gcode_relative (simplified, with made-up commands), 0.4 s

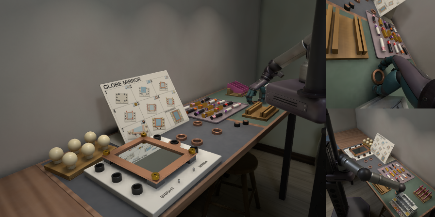R 580 -116 15, 0 0 -100, 10 99 0, 57, tips 15 11 124, 24 83 125, 7 82 125, -10 40 66, -21 39 60. Base. Camera -599 739 436, 93 -22 -31, -24 -97 -6

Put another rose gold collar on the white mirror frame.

G91 G1 X-1.2 Y-1.7 Z-0.2 A0.0 B0.0 C0.0 S47.3
M100 (thumb) -0.1 4.9 0.0
M100 (index) 0.0 -5.2 0.0
M100 (middle) 0.0 -5.7 0.0
